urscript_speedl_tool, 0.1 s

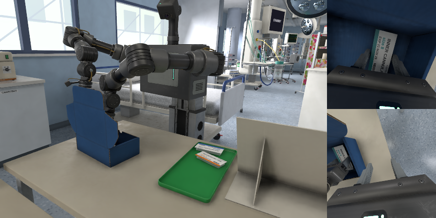R -408 313 1076, -12 98 -13, -76 0 65, 52. L -279 430 932, -18 96 -22, -77 0 63, 63. Base. Camera 459, 1 27 96, 100 -2 0

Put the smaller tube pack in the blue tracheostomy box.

speedl(in_tool([0.000, 0.000, 0.000, 0.00, 0.00, 0.00]), a=5) # right
rq_move(134) # right
speedl(in_tool([0.013, -0.006, -0.036, 0.00, 0.00, 0.00]), a=5) # left
rq_move(109) # left
set_base([0.000, 0.000, 0.00])
